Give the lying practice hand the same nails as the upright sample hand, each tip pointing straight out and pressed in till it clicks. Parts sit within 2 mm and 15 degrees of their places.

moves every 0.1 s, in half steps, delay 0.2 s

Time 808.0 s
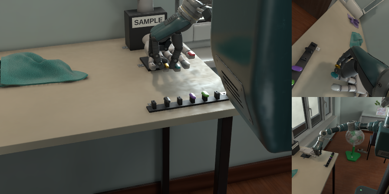C527 R510611523494600506401494490006t518527625i520553625m505543614r491533567l480534560e601553478

Rt491507497i502503501m501512510
R506524494496496498500t490509496i502503501m502515510
R506524494496488498500t489510495i500501500m503517511
R504522496498482498500t490509496i499499500m502520511
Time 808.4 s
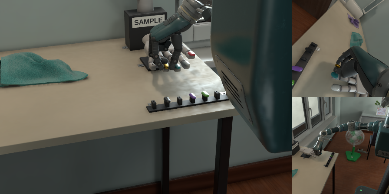C527 R510611523494600506401494490005t520528625i521554625m505542614r491533567l480534560e602553478

R502524496498480498500t495505499i497496499m499519511
R500524494498482498500t502502501i497493498m497518511
R500524494498484498500t510504502i498490497m496516510
R498524496498486498500t516504501i499489496m495514509
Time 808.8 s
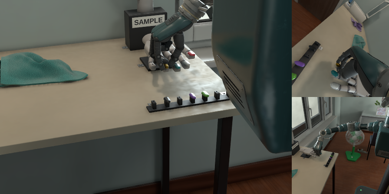C527 R511611523493600505402494479003t511533622i521557626m505545615r491533567l480534560e599554478

Rt521503501i501489496m495511508
Rt523500500i501489495m498508508
Rt522498500i501490495m500506507
Rt507495500i501492496m501506507
